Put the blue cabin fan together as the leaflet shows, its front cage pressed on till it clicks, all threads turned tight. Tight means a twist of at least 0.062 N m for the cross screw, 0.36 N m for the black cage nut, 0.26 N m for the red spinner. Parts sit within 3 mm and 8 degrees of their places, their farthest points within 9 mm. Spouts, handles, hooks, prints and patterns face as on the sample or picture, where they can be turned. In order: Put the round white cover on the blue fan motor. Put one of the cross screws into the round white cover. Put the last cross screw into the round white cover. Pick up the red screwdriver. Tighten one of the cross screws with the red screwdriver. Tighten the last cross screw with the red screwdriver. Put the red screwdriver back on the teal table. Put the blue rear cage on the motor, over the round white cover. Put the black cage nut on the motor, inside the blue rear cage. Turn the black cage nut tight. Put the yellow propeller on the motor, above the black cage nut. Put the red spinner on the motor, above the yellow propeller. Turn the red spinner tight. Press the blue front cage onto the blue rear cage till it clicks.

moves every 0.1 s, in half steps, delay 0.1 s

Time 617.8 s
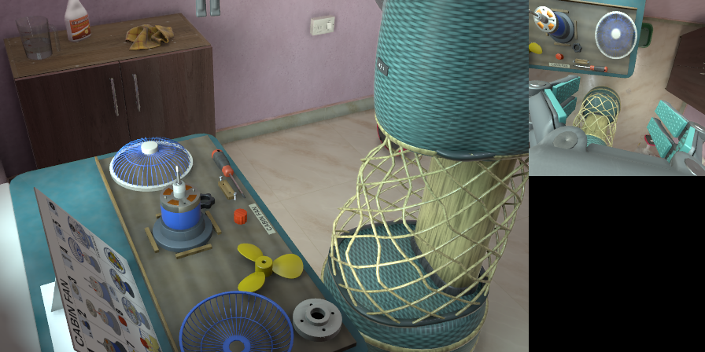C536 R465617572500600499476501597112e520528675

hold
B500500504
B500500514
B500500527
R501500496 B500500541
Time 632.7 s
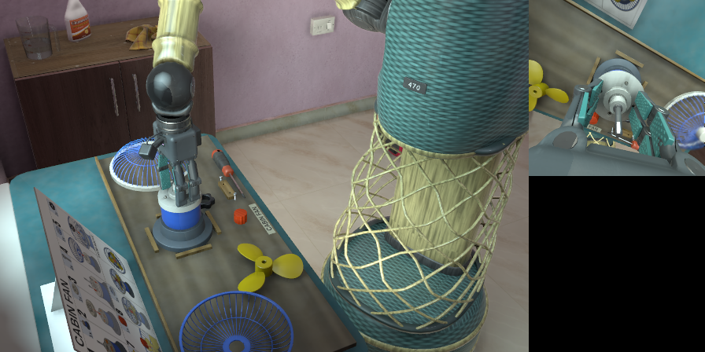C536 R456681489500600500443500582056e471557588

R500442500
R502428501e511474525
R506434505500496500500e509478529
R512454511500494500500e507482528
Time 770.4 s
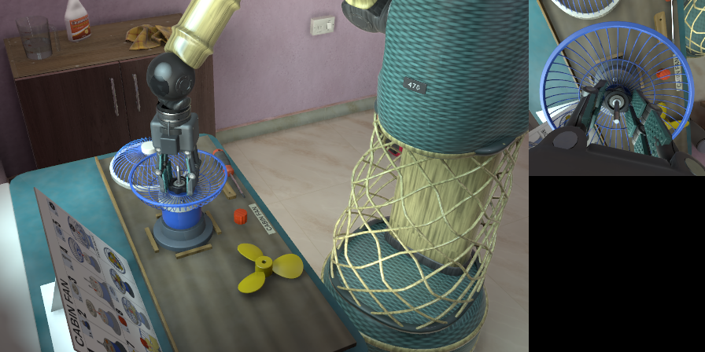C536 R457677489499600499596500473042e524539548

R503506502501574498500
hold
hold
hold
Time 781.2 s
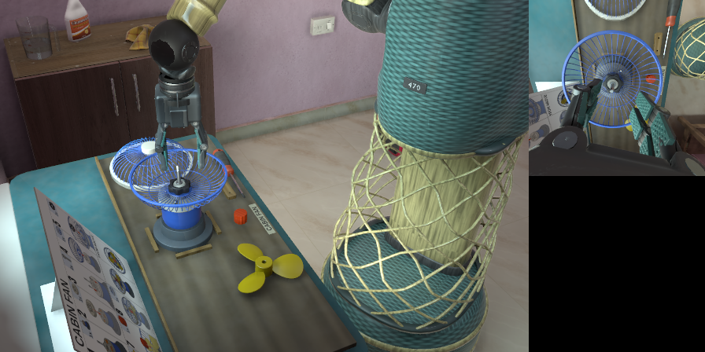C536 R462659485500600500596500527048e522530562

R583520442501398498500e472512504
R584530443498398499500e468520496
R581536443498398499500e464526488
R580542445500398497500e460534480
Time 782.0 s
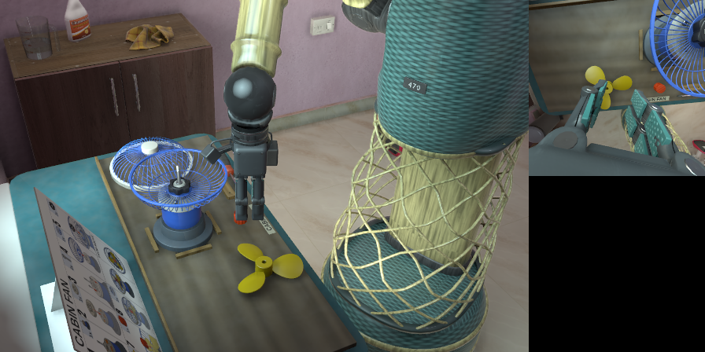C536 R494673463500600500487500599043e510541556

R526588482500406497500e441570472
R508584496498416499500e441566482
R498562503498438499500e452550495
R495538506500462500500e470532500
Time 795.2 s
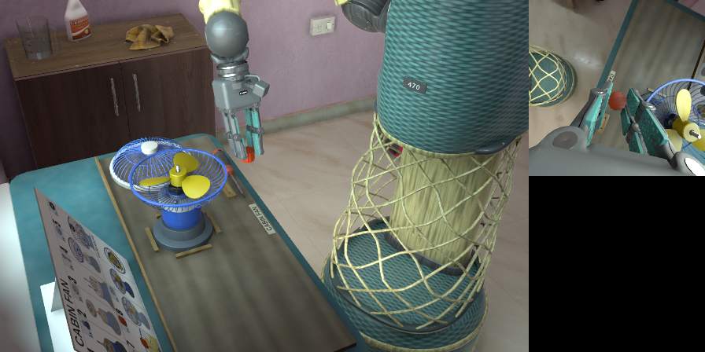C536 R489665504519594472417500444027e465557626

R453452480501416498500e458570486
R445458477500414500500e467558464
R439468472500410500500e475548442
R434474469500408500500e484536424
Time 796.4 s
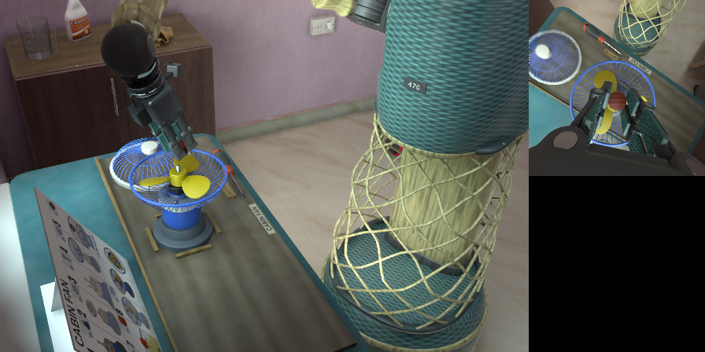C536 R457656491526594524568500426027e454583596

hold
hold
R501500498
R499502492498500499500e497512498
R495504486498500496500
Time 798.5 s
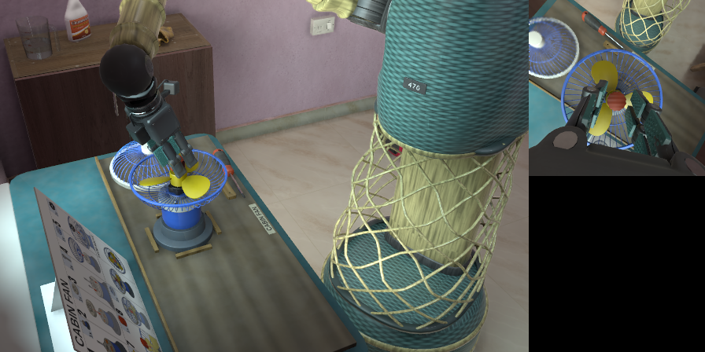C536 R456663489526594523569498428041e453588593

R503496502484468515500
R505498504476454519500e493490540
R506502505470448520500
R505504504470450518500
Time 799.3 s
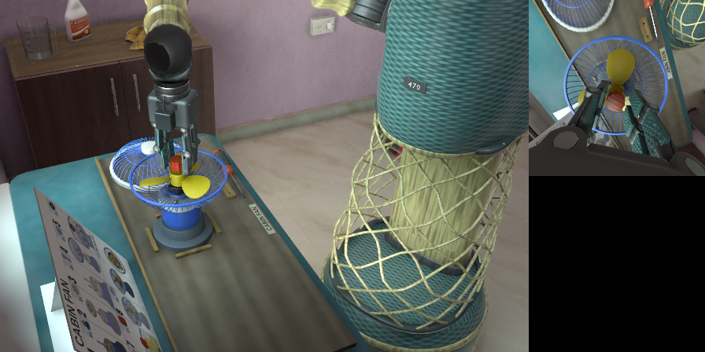C536 R457663489500600500596500471028e451585607

hold
R504500498500508500500
R503500500500544500500e503496500
R503502500500582500500
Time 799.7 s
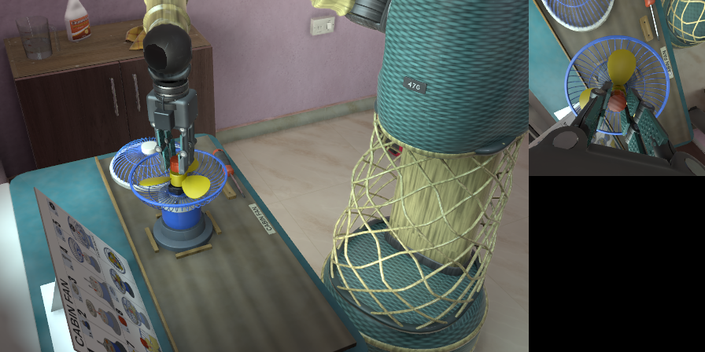C536 R456663489500600500592500460025e451585608

R504502498500602500500e509480494
R504504498500606500500
R504504498500606500500e512474494
R504506498502608501500
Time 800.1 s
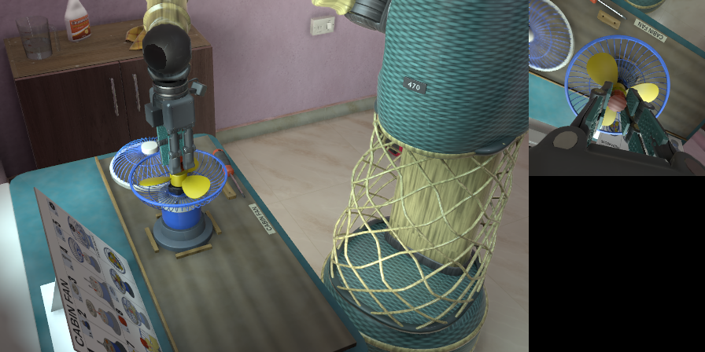C536 R456663489500600500548500412025e452581607

R504506498502608501500e514472491
R504506498502608501500
R504506498502610501500e518468489
R503506500502612501500
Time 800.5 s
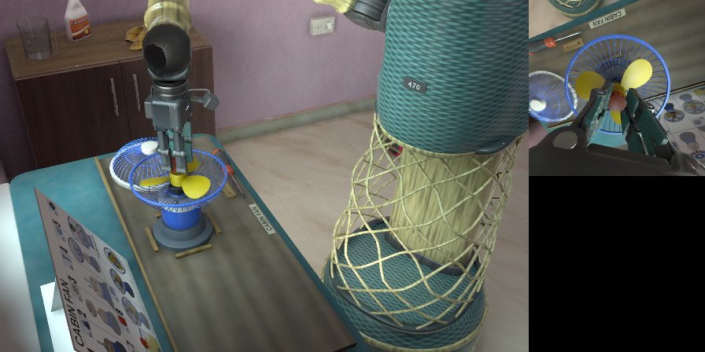C536 R456663489500600500471500404025e455575606

R504506498502612501500e522464487
R504506498502612501500
R504506498502612501500e527462483
R504506498502610501500
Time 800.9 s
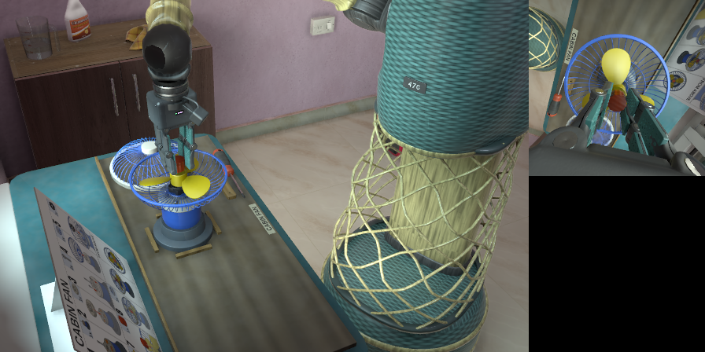C536 R456663489500600499406500465025e461565602

R503506500502610501500e531460478
R503506500502612501500
R503506500502616501500e539456471
R503506500502618501500
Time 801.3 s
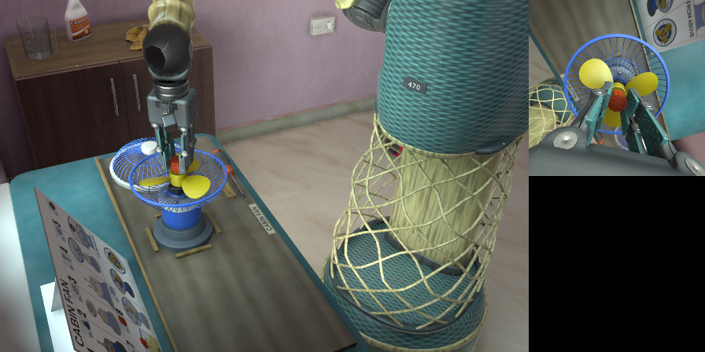C536 R456663489500600499406500535025e466559600

R503506500502620501500e549452464
R503506500502622501500
R503506500502622501500e559454457
R503506500502622501500
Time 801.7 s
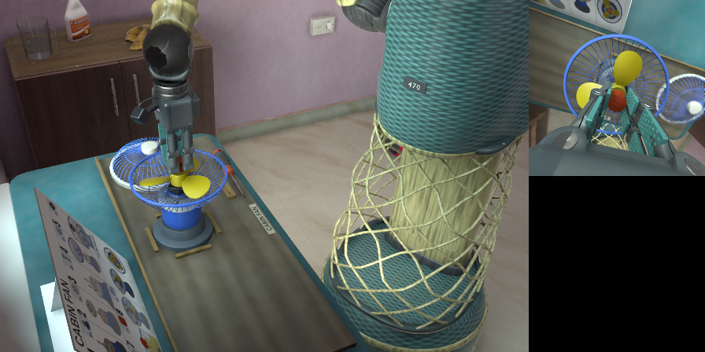C536 R456663489500600499467501595025e476548593

R503506500502624501500e565458449
R504506501503624500500
R503506502503622500500
R503506502502622501500e575468438
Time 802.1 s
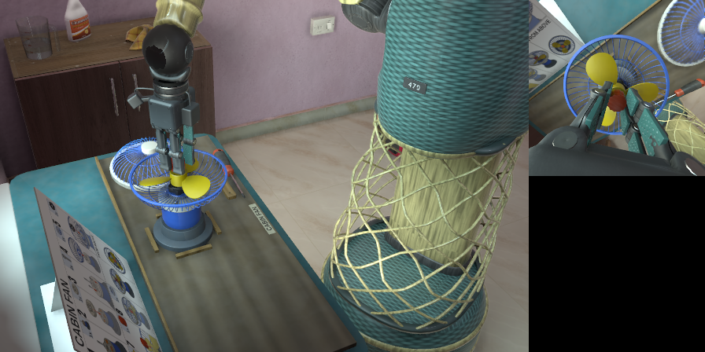C536 R456663489500600499554501584025e490539584

R503506502503624500500
R503506502503624500500e577482435
R503506502503622500500
R503506502503608500500e568494441
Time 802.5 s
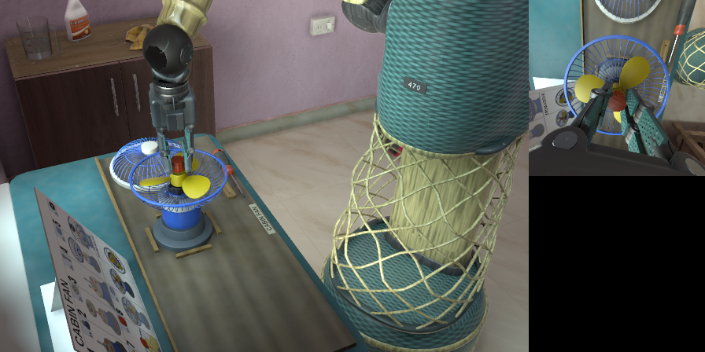C536 R456664489500600499600500500025e510533568

R503506502503564500500
hold
hold
R503502500503502500516
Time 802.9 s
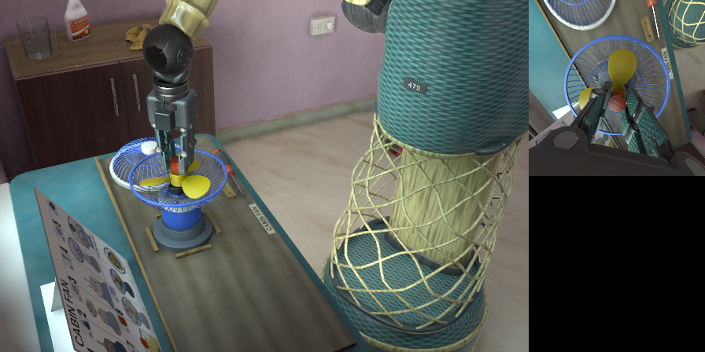C536 R456664489500600499596500473025e515532564

R503500500503496500500e515500483
R503500500501462498500e504500495
R503500500500426500500
R500502500500406500500e445506544
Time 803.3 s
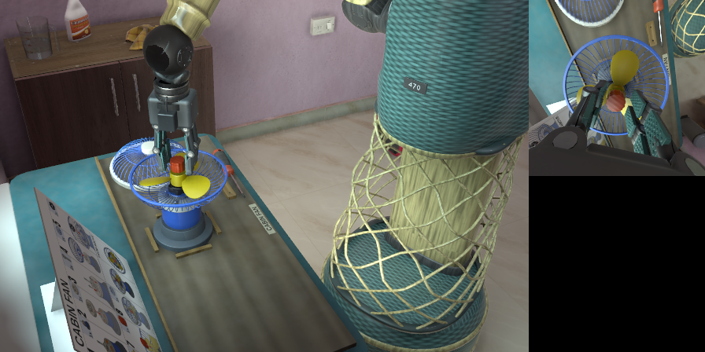C536 R457664489500600500600500491041e516532563

R499502502501392498500
R500500500501384498500e422518559
R501500498498380499500
R501498498498380499500
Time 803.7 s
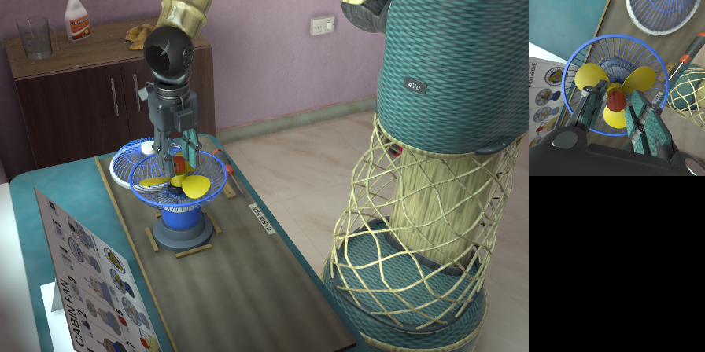C536 R457664489500600500575500566041e502534574

R500500500501380498500e427534556
R501500498501380498500
R500500500500380497500e431544551
R500500500498380499500
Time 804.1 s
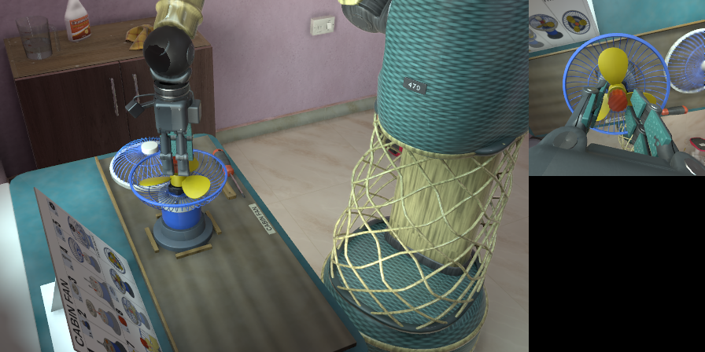C536 R457664489500600500495500600041e487541585

R500500500500380500500e438548544
R503500500500380500500
R501502498501384498500
R500500500501384498500e451548529
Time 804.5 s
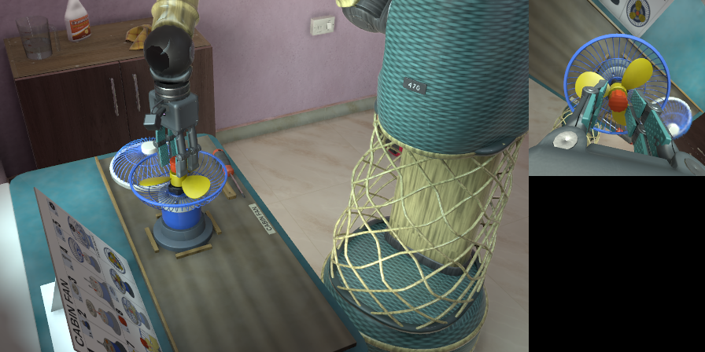C536 R457664489500600500419500559041e474551595

R500500500500384500500
R502500501498386499500e460548528
R503500500500388497500
R501500498501390498500e469544519
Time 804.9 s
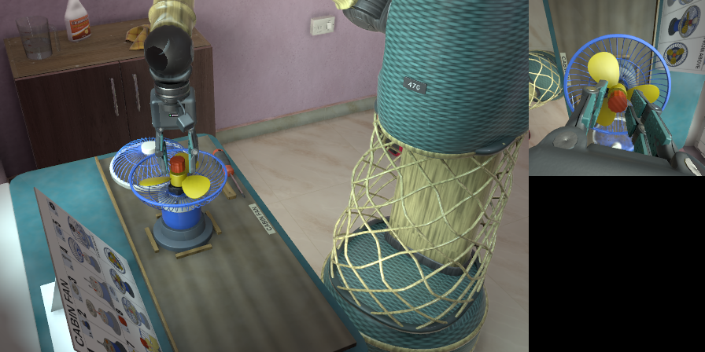C536 R457664489500600500405500468041e463563601

R501500498500392500500
R502500501500392500500e474538515
R502500501500390500500
R500500500500390500500e477538511
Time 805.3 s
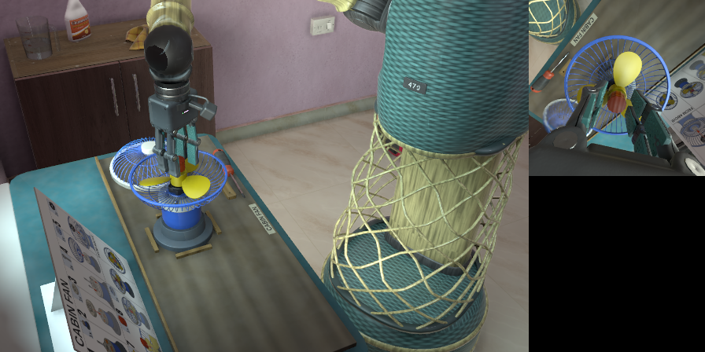C536 R457664489500600500458500409041e457571604

R501500498501392498500
R503500500501394498500e481536509
R500500500500394500500
R500500500498394499500
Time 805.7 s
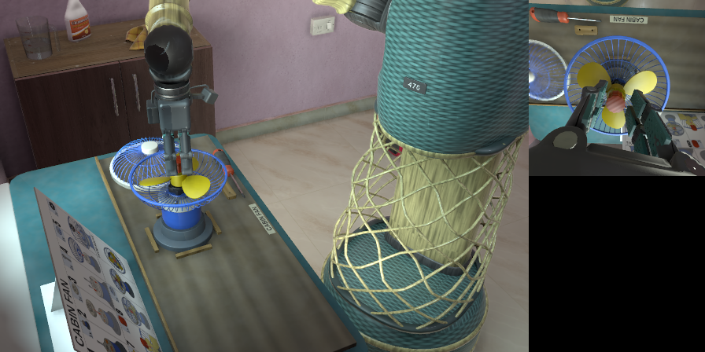C536 R457664489500600500536500407041e454579606

R501500498500396500500e486528505
R503500500500396500500
R502500501501396498481e488528506
R502500501501426498500
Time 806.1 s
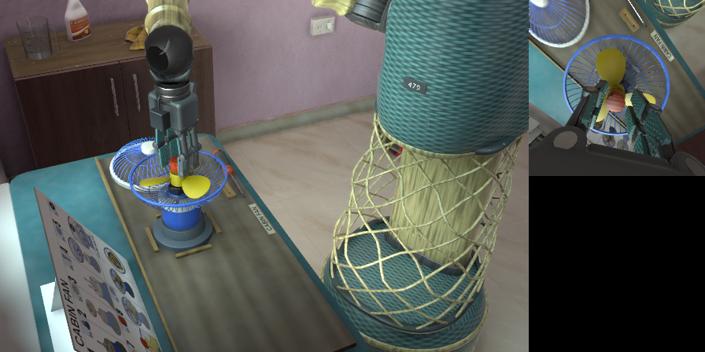C536 R457664489500600500587500450041e451583607

R500500500500468500500
hold
hold
R504498498500532500500
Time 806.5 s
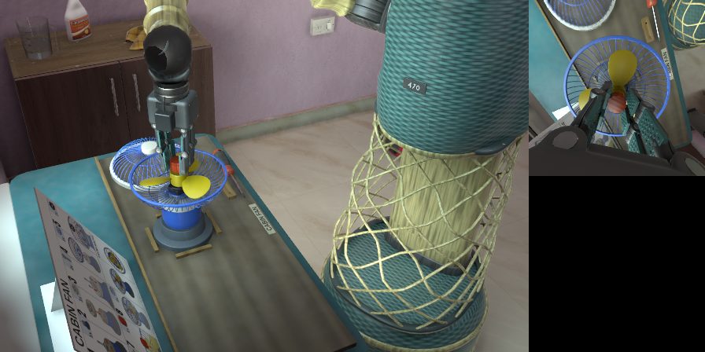C536 R456664490500600500596500472026e450586608

R504500498500574500495e507484498
R504500498499600502500
R504502498499606502500e512474494
R504502498500606500500
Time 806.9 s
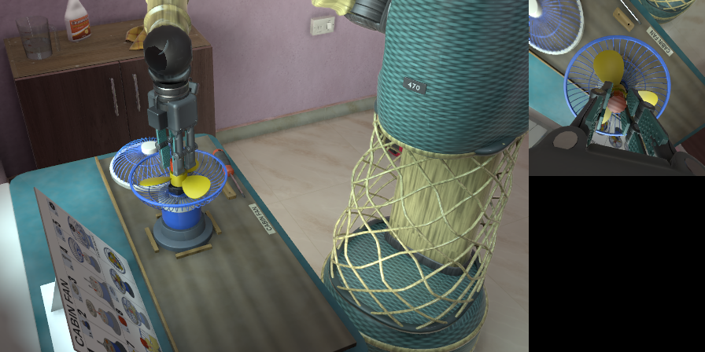C536 R457664489500600500568500427026e452582607

R503502500500606500500e513474492
R503504500500608500500
R503504500500608500500e515470489
R503504500502610501500
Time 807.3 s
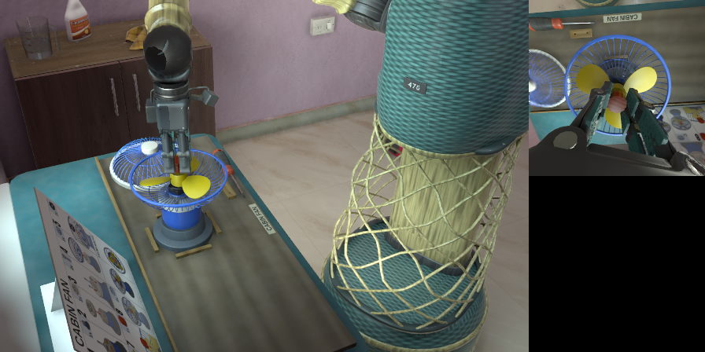C536 R457664489500600500487500401026e456575605

R503504500500612500500e519468487
R503504500500612500500
R503504500502610501500e523464485
R503504500502612501500
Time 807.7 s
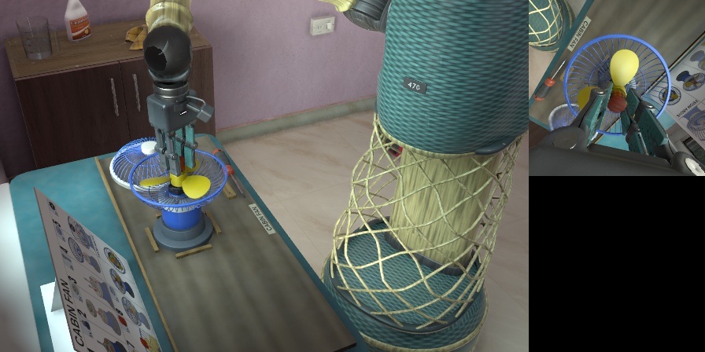C536 R456664489500600500425500433026e459569604

R503504500500614500500e530460482
R503504500500614500500
R503504500502616501500e537456477
R504504501502616501500
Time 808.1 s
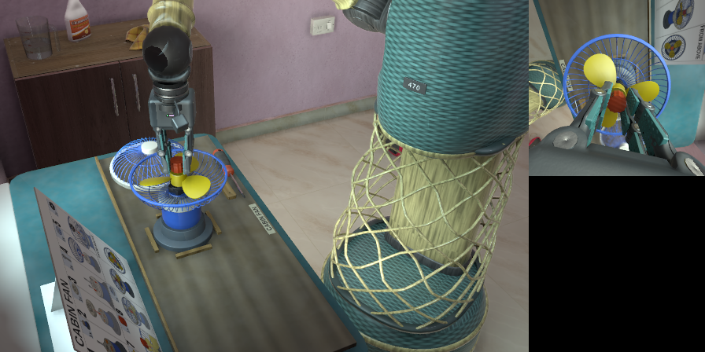C536 R456664489500600499401500510026e465560600

R504504501502618501500e544454470
R504504501502620501500
R504504501502622501500e554452460
R504504501502622501500
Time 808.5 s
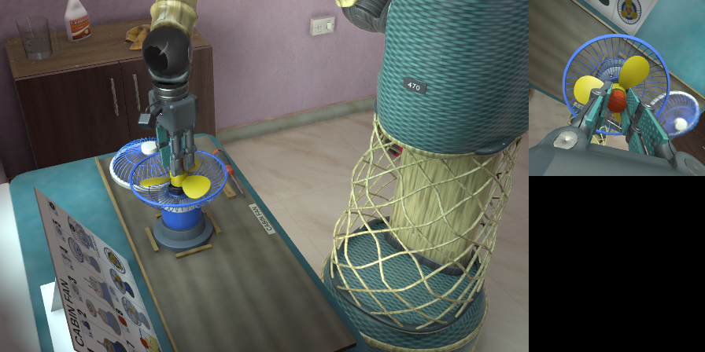C536 R456664489500600500444500583026e474551594

R506504499502622501500e562456453
R506504499502622501500
R503504500502622501500
R506504499500624500500e571466443
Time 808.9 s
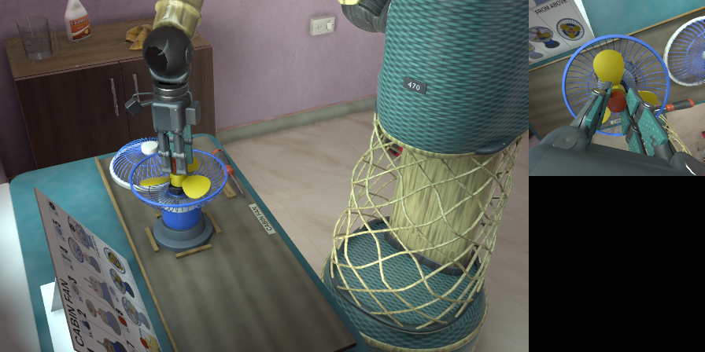C536 R456664489500600500539500592026e491539582

R506504499502624501500
R503504500502622501500e575476438
R504504498502622501500
R504504498502622501500e576488437
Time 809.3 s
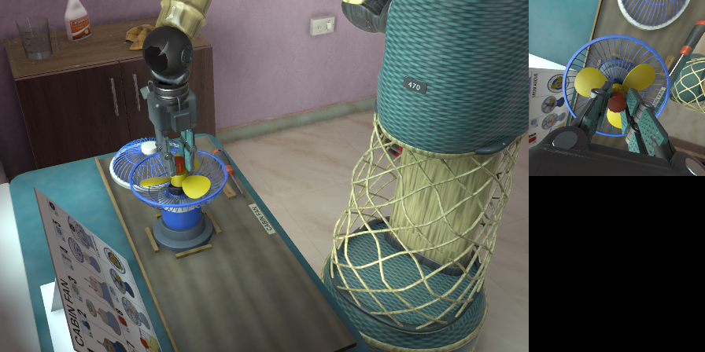C536 R456664489500600500593500537026e503534573

R504504498502616501500
R504502498500574500500
R503502500500528500500
hold
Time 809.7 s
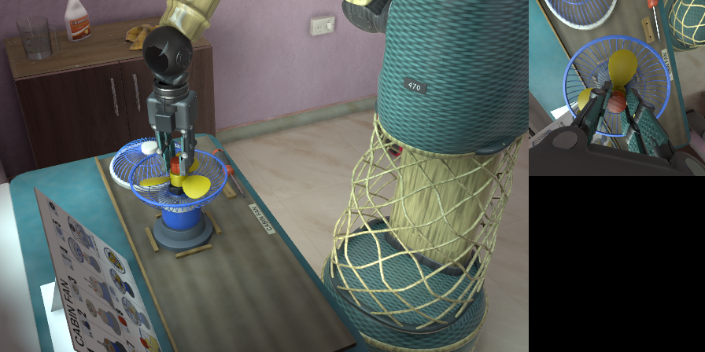C536 R457664489500600500596500473026e516533562

hold
R504502498502500501515
R504500498500494500500e514500488
R501498498500462500500
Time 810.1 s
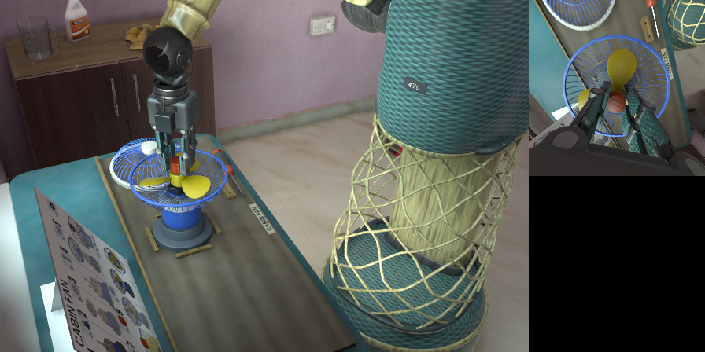C536 R457665489500600500596500473036e517533562

R500496500500428500500
R499498502500406500500
R499500502500392497500
R501500498501384498500e425516559
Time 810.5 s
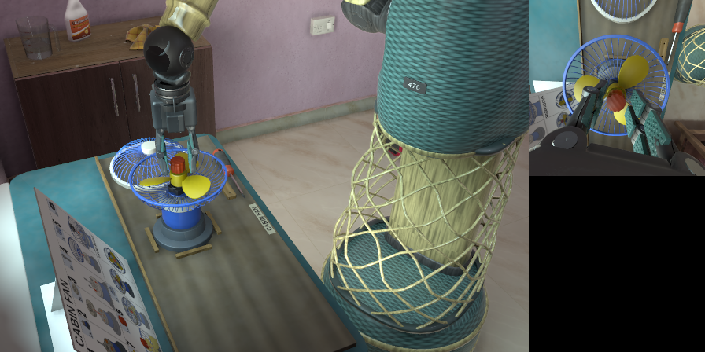C536 R457664489500600500592500538041e508533569

R500500500500380500500
R500500500498380499500
R500498500500380497500e423530558
R501500498501380498500
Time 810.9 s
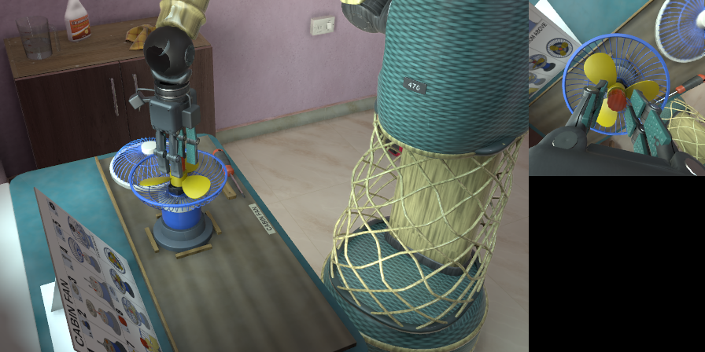C536 R457664489500600500539500592041e497537578

R500502500500380500500e429542552
R502500501498380499500
R500498500500380497500
R500498500501380498500e442548539
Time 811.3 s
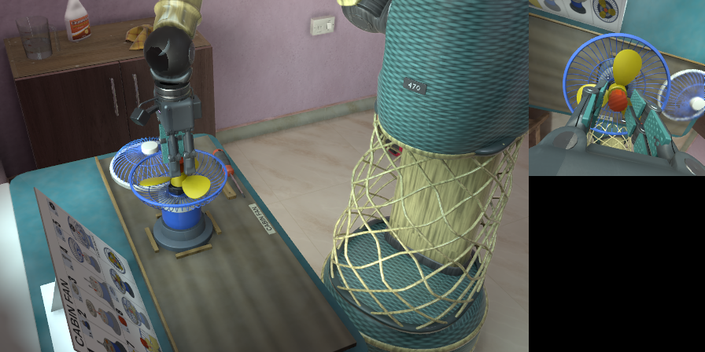C536 R457664489500600500452500588041e481545589

R501502498500384500500
R501502498500386500500e452548532
R503500500501386498500
R502500501501386498500e458546526
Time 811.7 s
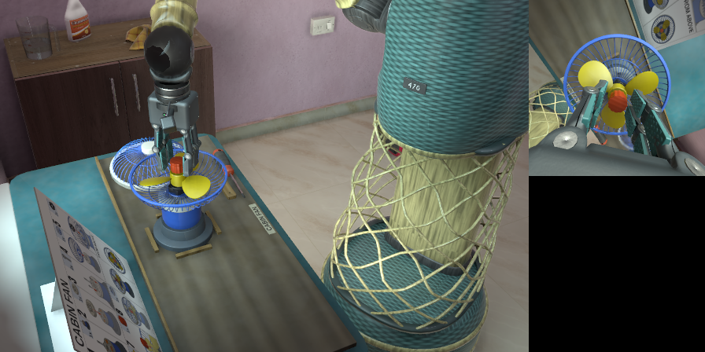C536 R457664489500600500400500510041e468558598

R500500500498388499500
R500500500498390499500e467542521
R503500500500390500500
R501500498500390500500e472542514
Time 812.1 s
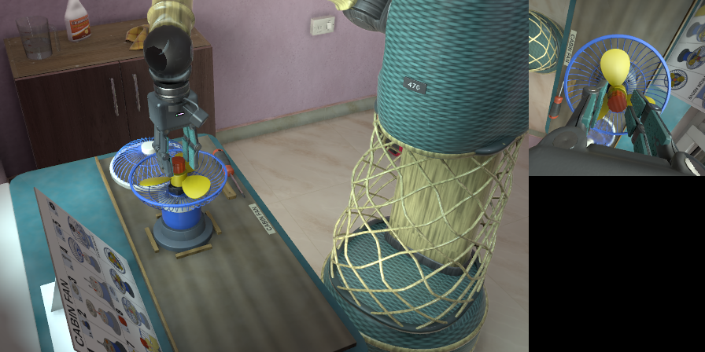C536 R457664489500600500419500441041e462564602

R503500500501390498500
R500500500501390498500e476540512
R500500500500392500500
R500500500500394500500e482534511
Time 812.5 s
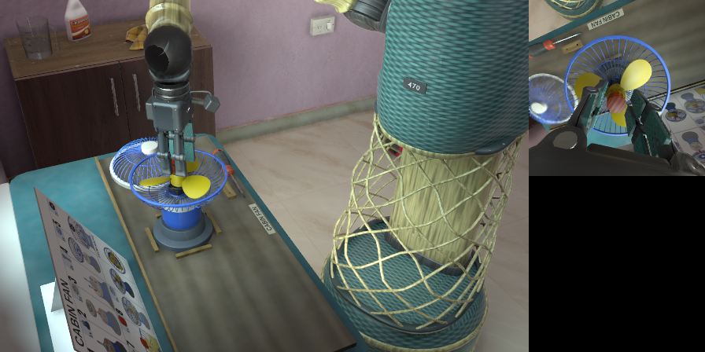C536 R457664489500600500488500401041e457573604

R503498500500396500500
R502500501500396500500e484532508
R501500498501396498500
R500500500501394498500e485530507
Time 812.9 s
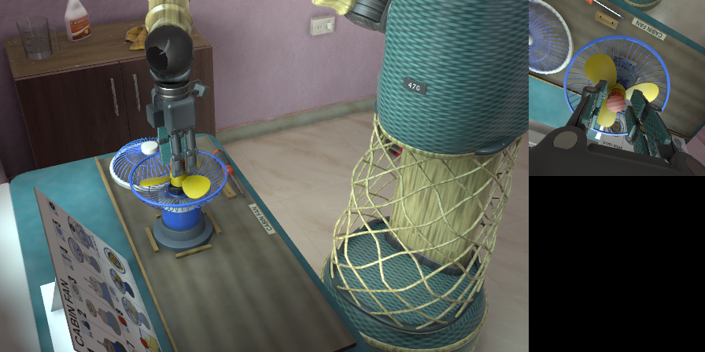C536 R457664489500600500569500427041e453581606

R501500498500396500482
R502500501500426500500
R503500500500468500500
hold
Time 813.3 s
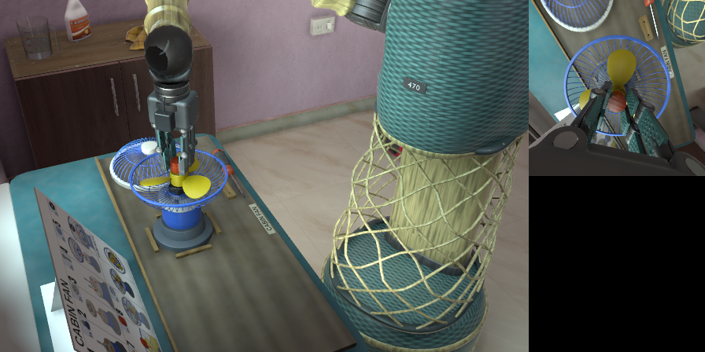C536 R456664489500600500596500471026e451584607

hold
R503500500500532500495e500498500
R503500500500574500500
R503502500500600500500e511478495
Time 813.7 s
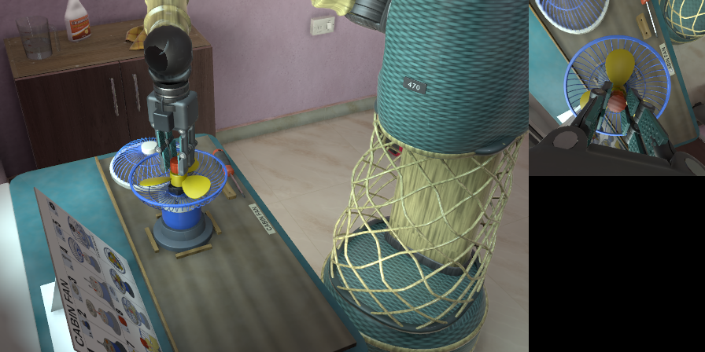C536 R456664489500600500590500457026e451584607

R504502498500606500500
R503502500500606500500e513474492
R503504500500604500500
R504504498499606502500e516470492
